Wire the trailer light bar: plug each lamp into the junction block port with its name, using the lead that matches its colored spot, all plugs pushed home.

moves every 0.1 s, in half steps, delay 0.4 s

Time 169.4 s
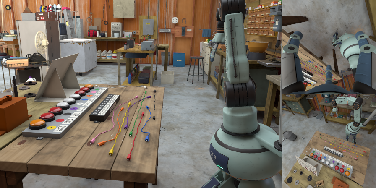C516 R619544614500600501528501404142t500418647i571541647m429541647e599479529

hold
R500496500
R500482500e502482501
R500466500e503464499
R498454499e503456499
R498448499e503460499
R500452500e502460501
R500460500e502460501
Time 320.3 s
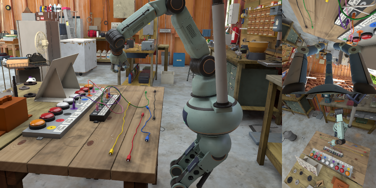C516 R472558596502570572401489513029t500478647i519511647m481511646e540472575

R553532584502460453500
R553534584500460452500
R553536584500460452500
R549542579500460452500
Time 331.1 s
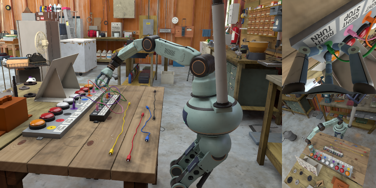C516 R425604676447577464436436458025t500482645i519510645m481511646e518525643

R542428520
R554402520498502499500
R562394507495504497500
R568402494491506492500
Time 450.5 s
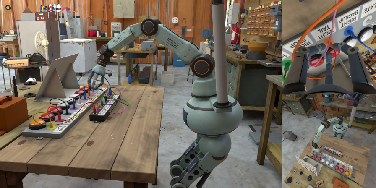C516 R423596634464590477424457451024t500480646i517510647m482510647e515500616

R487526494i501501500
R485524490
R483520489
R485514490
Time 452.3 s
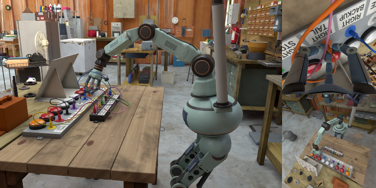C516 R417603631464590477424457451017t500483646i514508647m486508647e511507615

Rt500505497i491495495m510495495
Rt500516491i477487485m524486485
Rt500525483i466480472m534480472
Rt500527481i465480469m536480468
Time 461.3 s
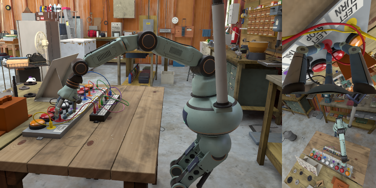C516 R404603521460591487414458471030t500477647i520511646m481511646e506518559

Rt500505500i496498500m504498500
Rt500505500i496498500m504498500
Rt500505500i496498500m504497500
Rt500505500i496497500m504497500
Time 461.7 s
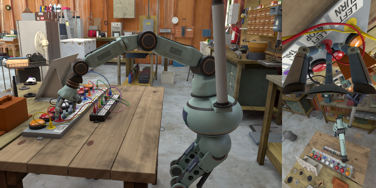C516 R404603521460591487414458471022t500482647i517509647m484510646e506518559

Rt500500499i496497500m500499500
Rt500501499i499500499m501499499
Rt500512494i486492491m515491491
Rt500521488i476487482m526485482
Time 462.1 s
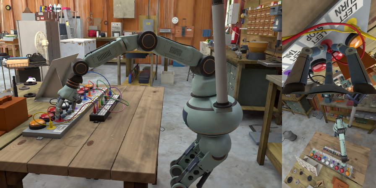C516 R404603522460591487414458471013t500487647i513507647m487508647e506518559

Rt500522487i475486481m527485480
Rt500520488m525485481
hold
Rt500521488i474486481m527485480
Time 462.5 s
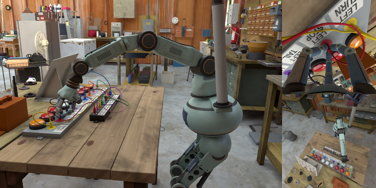C516 R404603522460591487414458471009t500489646i511506646m489506646e506518559

Rt500523485i471484477m530483476
Rt500526483i468483473m532482472
Rt500527482i467482471m533481470
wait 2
R498500499
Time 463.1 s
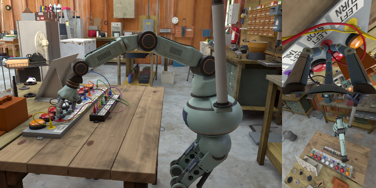C516 R404603522460591487414458471007t500490645i511505645m489506646e506518559

R498502499
R498506499
R498510499
R498512499
R498516499
R498518499
R498520499
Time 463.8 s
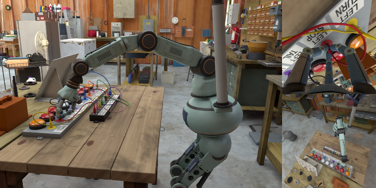C516 R404603522460591487414458471007t500490645i511506645m490507646e506518559

hold
R496518500
Rt500524483i467481470m533479470
hold
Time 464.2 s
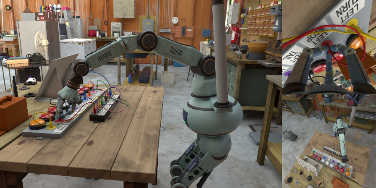C516 R404604522459590487414457471007t500491645i510507645m490507645e506518559

hold
R498520499
R500524500
hold
R498526499t500525483i468480471m533480471
hold
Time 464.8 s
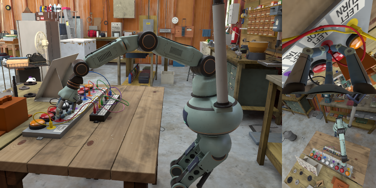C516 R404604522459590487414457471006t500491644i510507645m490507645e506518559

R498526499499500497500
hold
hold
R500514500t500519488i474484480m526484480
R499504502t500507497i490494495m510494495
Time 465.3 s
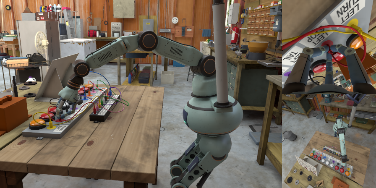C516 R404604522459590487414457472006t500492644i510507645m490507645e506518559

R499504502t500499500i501500500m499500500
Rt500497500i502502500m498502500
R502504501t500496499i503502499m497503499
R502502501t500487501i510506500m490506500
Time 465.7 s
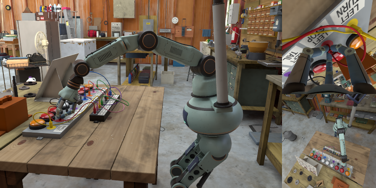C516 R404604522459590486414457472007t500491644i510507645m489507646e506517559

R505494503t500486501i512506500m489505500
R511484505t500490502i509504501m492503501
R518476505i503501501
R524468506
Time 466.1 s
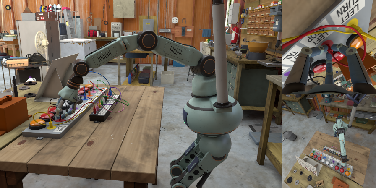C516 R405604522460591486414458472015t500487644i513509645m486510645e506517559

R525460509
R522450510
R527426513
R534402517502498501500
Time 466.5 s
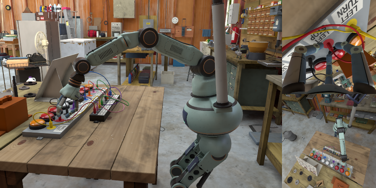C516 R408600523460591486414458472037t500474646i523514646m477513646e509510560

R536390521505496503500
R536396526508492503500
R549412539511488505500
R565434554515486507500
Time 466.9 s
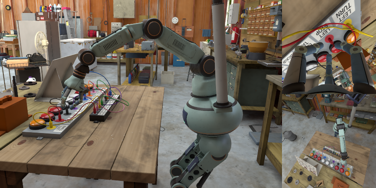C516 R412589525460590486414457472036t500474647i522513647m477513646e513501562

R579454566516484508500
R586472573518482509500
R588484574519480508500
R588488574520480506500
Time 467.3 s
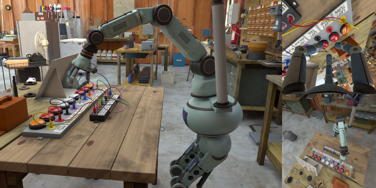C516 R422567531457590489418456464036t500474647i522513647m477513646e526485568

R588490574522482507500
R589488572521484509500
R589488572520484506500
R588488574520482506500
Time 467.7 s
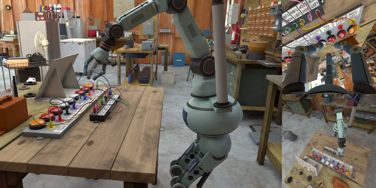C516 R440559546452587494427456448036t500474647i522513647m477513646e545469577

R585490572520484506500
R582490568518486505500
R563492553517488504500
R539494535513492501500
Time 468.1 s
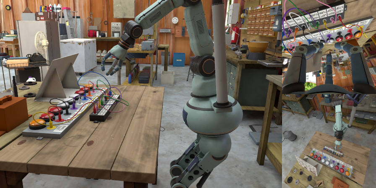C516 R462556564446584501439462430036t500474647i522513647m477513646e571459587

R518498516507496500500
R504500505
hold
hold
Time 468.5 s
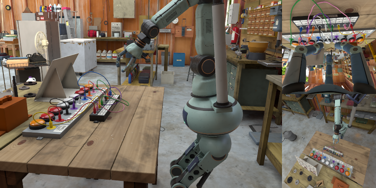C516 R478554577442581505449469420036t500474647i522513647m477513646e587458591

hold
hold
hold
hold
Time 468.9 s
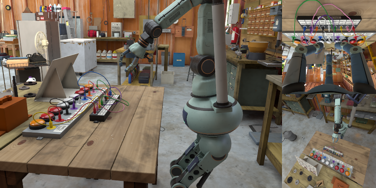C516 R480554579442581506450470419036t500474647i522513647m477513646e588458591

hold
hold
hold
hold
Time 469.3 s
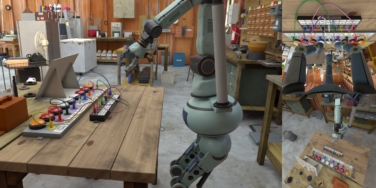C516 R479554579442581506450470419036t500474647i522513647m477513646e588458591

hold
hold
hold
hold
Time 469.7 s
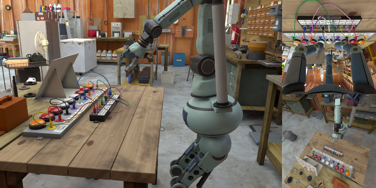C516 R479554579442581507450470419036t500474647i522513647m477513646e588458591

done
